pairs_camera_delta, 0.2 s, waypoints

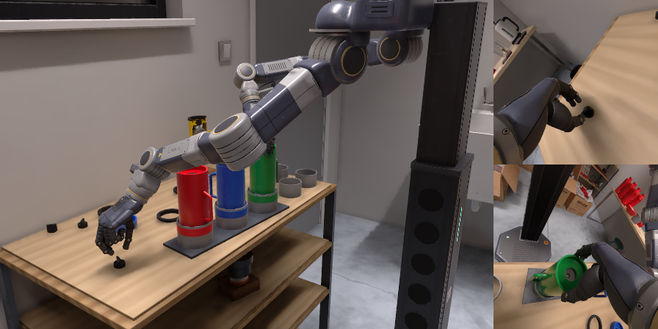R 50 -59 1410, 0 95 31, 37 28 -88, 79, tips 15 -1 125, 24 93 126, 6 93 125, -10 40 63, -21 39 56. L -329 210 1132, 1 95 31, 87 -16 46, 24, tips 15 -27 124, 24 -66 125, 6 -66 126, -10 -40 66, -21 -39 60. Base. Camera 615, -1 -95 -31

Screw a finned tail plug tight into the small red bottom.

R: position x=+0 y=+5 z=+1 grip=-15 thumb thumb_x=+3 thumb_y=+56 thumb_z=-10 index index_x=-2 index_y=-29 index_z=-2 middle middle_x=+0 middle_y=-29 middle_z=-6 ring ring_x=+0 ring_y=+0 ring_z=-2 little little_x=+0 little_y=+0 little_z=-2 | L: position x=+0 y=+0 z=+0 thumb thumb_x=+0 thumb_y=+0 thumb_z=+0 index index_x=+0 index_y=+0 index_z=-1 middle middle_x=+0 middle_y=+0 middle_z=+0 ring ring_x=-1 ring_y=+0 ring_z=+0 little little_x=+0 little_y=+0 little_z=+0 | base forward=+0 left=+0 turn_left=+0.0
